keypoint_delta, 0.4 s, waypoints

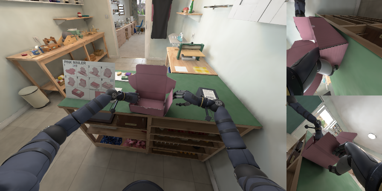R 214 456 450, -60 68 41, -65 -72 24, 43, tips 15 18 124, 21 75 125, 4 78 125, -13 76 122, -27 78 109. L -66 524 534, 12 66 74, -97 -9 24, 4, tips 16 -37 123, 22 -56 124, 4 -55 123, -12 -53 121, -28 -57 109. Base. Head 2 42. Camera 549, 0 67 74, 100 0 0

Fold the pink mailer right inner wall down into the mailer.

R473490511514512492499505499t500496500i500504500m500504500r500503500l500503500 L500508500506501498497500500t503466482i498517492m500503498r500503499l500500500 B500500500 E499500
